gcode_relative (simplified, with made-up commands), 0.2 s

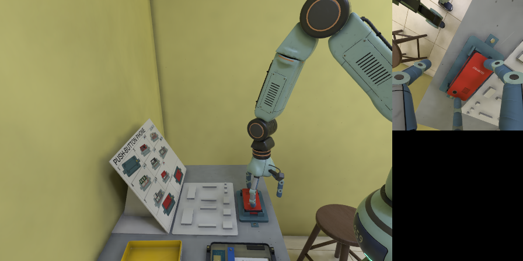R 317 -181 54, -1 0 -100, 100 0 -1, 111, tips 0 -64 147, 55 31 146, -55 32 147. Base. Camera 449 570 573, 11 -93 -34, -99 -9 -6

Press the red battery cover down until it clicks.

G91 G1 X-0.3 Y0.0 Z-4.0 A0.0 B0.0 C0.0 S111.2
